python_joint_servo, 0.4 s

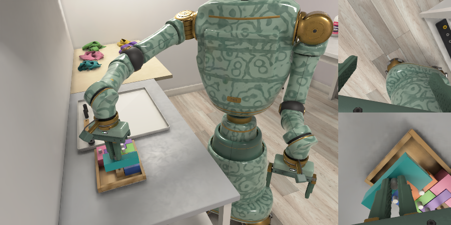R joints 85 24 -73 49 -142 109 -22, 642 -255 881, -1 0 -100, 18 -98 0, 11. L joints 12 -4 5 106 48 -137 45, 401 254 709, 0 0 -100, 0 -100 0, 110. Torso joints 291. Base. Camera 1073 196 1373, -75 -42 -51, -45 89 -7
right.servo_j([1.477, 0.417, -1.280, 0.855, -2.477, 1.897, -0.389])
right.gripper.move(0.011)
left.servo_j([0.202, -0.065, 0.094, 1.841, 0.834, -2.395, 0.793])
left.gripper.move(0.110)
torso.move(0.291)
base.move(0.000, 0.000, 0.000)

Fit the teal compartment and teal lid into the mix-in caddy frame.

right.servo_j([1.431, 0.397, -1.270, 0.813, -2.473, 1.829, -0.377])
right.gripper.move(0.000)
